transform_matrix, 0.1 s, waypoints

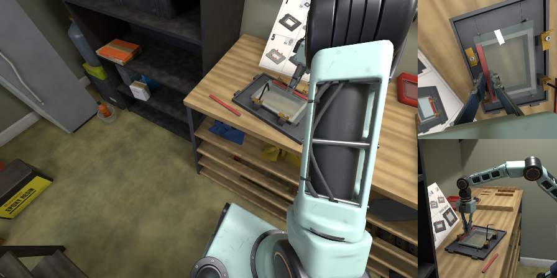R 600 154 934, -1 0 -100, -98 21 1, 12. Base. Head 30 58. Camera -20 170 1393, 46 27 -85, 51 -86 0
matrix: -0.213 -0.977 -0.008 0.600 -0.977 0.213 0.004 0.154 -0.002 0.009 -1.000 0.934; gripper: 0.012
base: 0.000 0.000 0.000
head: 0.530 1.014

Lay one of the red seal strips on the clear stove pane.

matrix: -0.204 -0.979 -0.006 0.600 -0.979 0.204 -0.004 0.152 0.005 0.005 -1.000 0.934; gripper: 0.000
head: 0.536 1.016
